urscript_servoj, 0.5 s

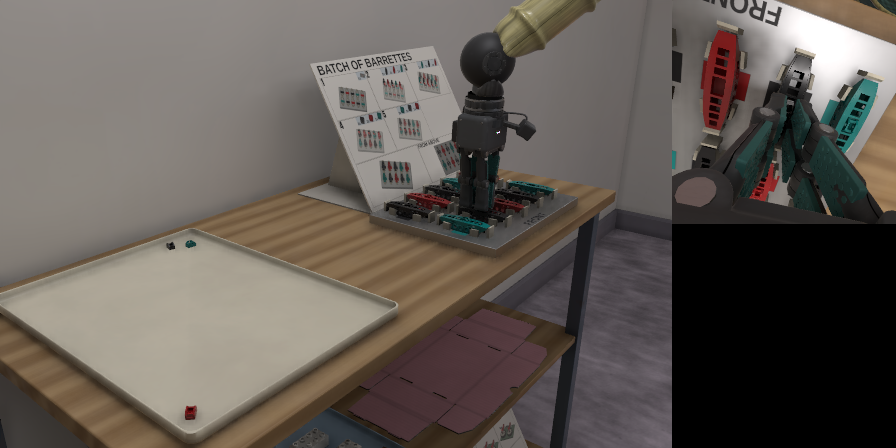R joints 151 59 2 121 -79 -51 42, 560 -472 57, 1 0 -100, 9 100 0, 9. Torso joints 598. Base. Camera 157 535 411, 53 -77 -35, -82 -57 -1
servoj([2.6389, 1.0238, 0.0292, 2.1182, -1.3800, -0.8837, 0.7260])
rq_move(235)
set_torso([0.598])
set_base([0.000, 0.000, 0.0000])

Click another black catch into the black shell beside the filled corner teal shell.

servoj([2.6361, 1.0288, 0.0296, 2.1109, -1.3794, -0.8865, 0.7180])
rq_move(255)
set_base([0.000, 0.000, 0.0001])
